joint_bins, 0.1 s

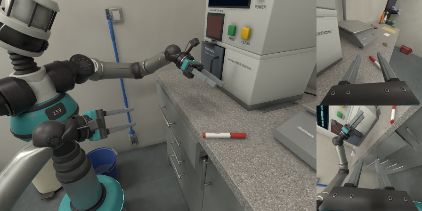R joints 44 36 -44 133 -112 50 66, 346 92 235, 25 92 -29, 34 -37 -87, 36. L joints 35 66 -11 102 -103 47 17, 555 321 290, 89 -32 -31, -22 -92 32, 50. Torso joints 145. Camera 677 -244 551, -47 71 -52, 86 51 -7

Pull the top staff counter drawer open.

124 113 121 122 112 135 145 115 135 118 117 135 97 143 151 159 128
